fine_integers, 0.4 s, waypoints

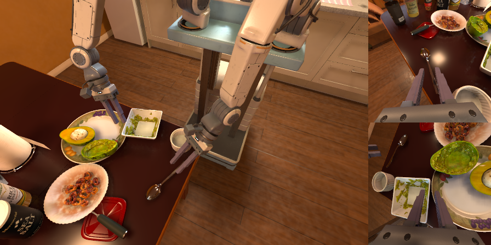R 753 -281 90, 23 38 -89, 30 -90 -31, 26. L 817 -1 74, 61 -37 -70, -53 -85 0, 28. Camera 1001 117 626, -52 -25 -81, -43 90 -1
75332,-28146,9030,-27281,-3609,-4042,2599,81717,-108,7421,26147,-7463,10983,2800

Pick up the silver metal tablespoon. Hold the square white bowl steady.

75341,-28136,9028,-27278,-3612,-4041,2599,81431,-651,7066,26154,-7490,10894,2800
